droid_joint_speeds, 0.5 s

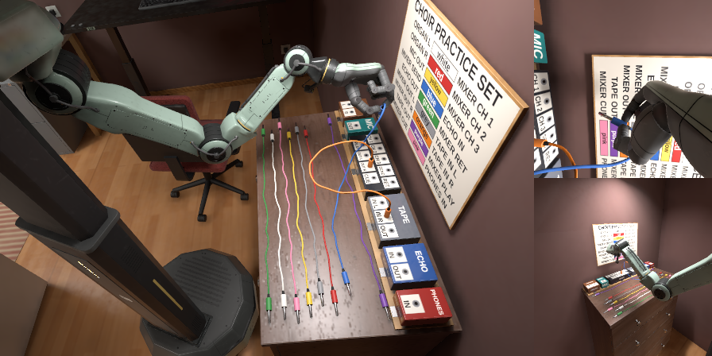R joints 55 39 94 -32 -68 -34, 402 -690 236, -45 -69 -56, 73 -65 21, 0, tips 23 44 128, 24 69 130, 8 54 76, -13 52 67. Torso joints 682. Base. Camera -319 -712 797, 57 32 -76, 36 -92 -12

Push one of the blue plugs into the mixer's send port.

[0.14, -0.22, -0.26, -0.13, 0.69, -0.40, 1.00, 0.000, 0.000, 0.000, 0.000, 0.000, 0.000, 0.000, 0.000, 0.000, 0.000, 0.000, 0.000, 0.000, 0.000, 0.000, 0.000]
